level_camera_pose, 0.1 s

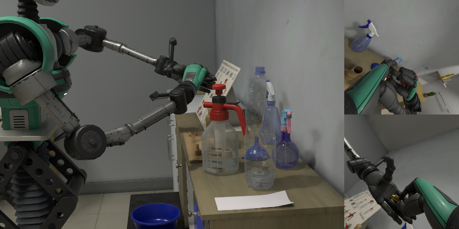R 89 209 1554, 42 30 86, 12 -95 28, 0, tips 15 37 124, 17 55 125, 6 45 64, -10 41 57, -21 41 52. L 52 191 1513, -5 4 -100, -97 -26 4, 96, tips 15 36 106, 24 -130 107, 1 -131 108, -13 -131 104, -31 -125 83. Base. Camera 1331, -1 21 98, 100 5 0
R522552638542530586512405528000t500500500i500500500m500500500r500500500l500500500 L513548628495504400403474504096t500500500i500500500m500500500r500500500l500500500 B500500500

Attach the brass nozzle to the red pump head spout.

Rt502510497i501490496r500502499 L513548630490504401404474509096i475494490m522511504
